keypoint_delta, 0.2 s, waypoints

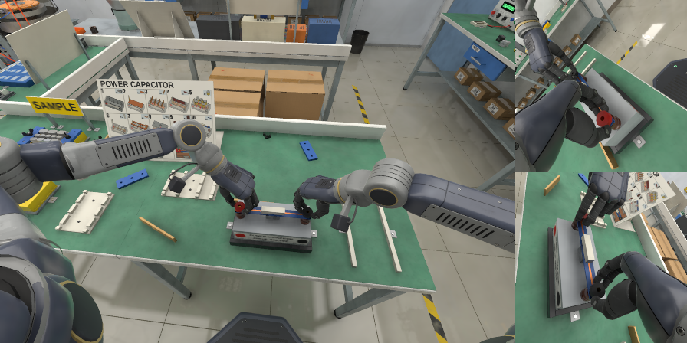R 135 514 289, 0 100 -1, -75 1 66, 20, tips 14 29 124, 24 65 125, 5 64 124, -10 42 56, -22 42 51. L -50 515 305, 0 100 1, -94 0 35, 21, tips 14 -29 124, 24 -64 125, 6 -64 125, -10 -42 56, -22 -42 51. Base. Head 6 50. Camera 649, 0 77 64, 100 0 0

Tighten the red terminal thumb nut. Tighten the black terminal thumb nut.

R500500499481501506516500496t503524491i498488496m500491497r500501500l500500500 L499500499517499501481499498t503475492i498512496m500514494r500498499l501501500 B500500500
